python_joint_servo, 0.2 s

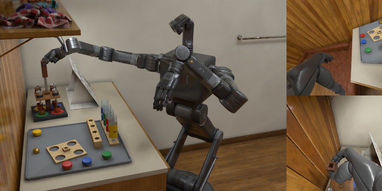R joints 105 79 -80 84 32 -94 131, 469 -713 1154, 65 -40 -64, -54 -84 -1, 24, tips 14 24 124, 24 63 126, 6 64 125, -10 43 56, -22 42 51. L joints 93 34 -52 105 63 -110 56, 499 148 1135, -1 0 -100, -100 0 1, 96, tips 15 12 123, 21 -106 124, 4 -106 125, -13 -107 122, -28 -104 102. Torso joints 264. Base. Camera 1539 786 1665, -75 -54 -38, -59 81 1
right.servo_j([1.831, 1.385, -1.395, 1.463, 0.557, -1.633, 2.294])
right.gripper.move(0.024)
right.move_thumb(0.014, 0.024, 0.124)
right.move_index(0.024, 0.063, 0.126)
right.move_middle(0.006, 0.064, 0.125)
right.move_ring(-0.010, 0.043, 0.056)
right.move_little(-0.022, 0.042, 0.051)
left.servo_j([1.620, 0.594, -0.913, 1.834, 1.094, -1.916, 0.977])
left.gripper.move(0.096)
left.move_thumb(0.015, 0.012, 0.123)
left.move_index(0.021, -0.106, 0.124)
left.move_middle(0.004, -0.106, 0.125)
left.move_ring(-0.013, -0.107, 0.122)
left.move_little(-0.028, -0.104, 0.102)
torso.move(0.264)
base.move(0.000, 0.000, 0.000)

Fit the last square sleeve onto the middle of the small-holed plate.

right.servo_j([1.762, 1.416, -1.412, 1.497, 0.568, -1.589, 2.373])
right.gripper.move(0.010)
right.move_thumb(0.017, 0.046, 0.118)
right.move_index(0.022, 0.051, 0.122)
right.move_middle(0.005, 0.054, 0.121)
right.move_ring(-0.010, 0.043, 0.055)
right.move_little(-0.021, 0.041, 0.052)
